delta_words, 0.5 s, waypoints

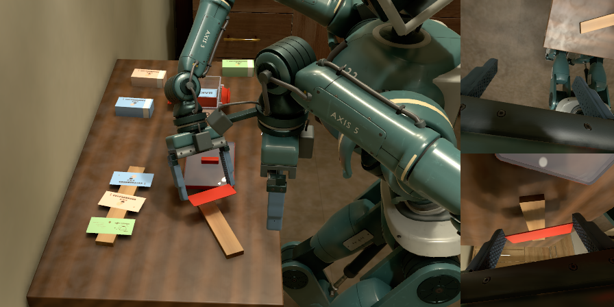R -37 797 950, 25 81 -52, 87 5 50, 98. L 74 567 663, 0 100 0, 9 0 100, 110. Base. Camera 849, 1 60 80, 100 -1 0

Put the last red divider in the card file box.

R left 7 up 62 away 102 tipnear 14 ccw 28 tipleft 25 close 2 L right 0 B500500500
